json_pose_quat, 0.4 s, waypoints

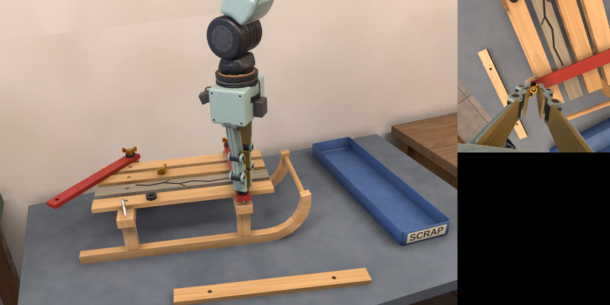R 641 209 196, -1 0 -100, 48 -88 -1, 17. Base. Camera -97 773 764, 72 -51 -47, -61 -79 -5
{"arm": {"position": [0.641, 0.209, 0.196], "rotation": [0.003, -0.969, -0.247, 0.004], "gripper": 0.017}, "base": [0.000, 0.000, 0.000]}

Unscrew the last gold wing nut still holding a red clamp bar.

{"arm": {"position": [0.641, 0.209, 0.197], "rotation": [0.000, -0.829, -0.560, 0.001], "gripper": 0.015}}
